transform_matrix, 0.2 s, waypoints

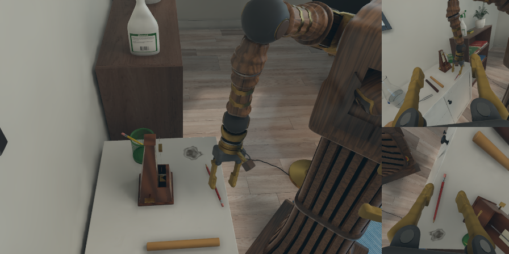R 391 -293 74, 28 9 -96, 81 -55 19, 50. L 416 41 371, 4 -100 -5, -100 -4 4, 100. Camera 897 -5 837, -56 -46 -68, -65 76 2
right matrix: 0.510 0.813 0.280 0.391 0.829 -0.552 0.092 -0.293 0.230 0.185 -0.955 0.074; gripper: 0.050
left matrix: 0.045 -0.998 0.037 0.416 -0.043 -0.039 -0.998 0.041 0.998 0.044 -0.045 0.371; gripper: 0.100

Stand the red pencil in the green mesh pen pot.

right matrix: 0.522 0.820 0.236 0.392 0.827 -0.554 0.098 -0.292 0.211 0.144 -0.967 0.068; gripper: 0.022
left matrix: 0.046 -0.998 0.037 0.416 -0.043 -0.039 -0.998 0.041 0.998 0.044 -0.045 0.371
